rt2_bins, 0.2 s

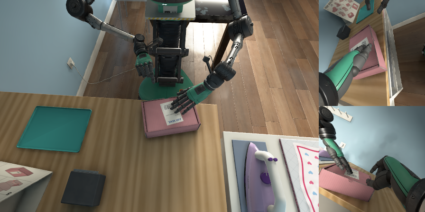R 483 -65 945, 71 32 -63, 64 7 76, 11, tips 15 28 124, 15 65 126, 6 43 74, -10 40 66, -21 39 59. L 537 124 861, -3 4 -100, -41 91 4, 32, tips 55 -104 74, 27 -144 96, 7 -157 98, -18 -146 96, -40 -122 85. Base. Camera 941 1 1551, -47 -4 -88, -6 100 -2

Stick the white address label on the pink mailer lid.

0 128 128 128 128 128 128 224 128 128 128 128 128 128 128 128 128 128 128 128 128 128 128 128 128 132 128 128 128 210 128 128 128 128 128 128 127 129 129 128 128 128 128 128 128 128 128 128
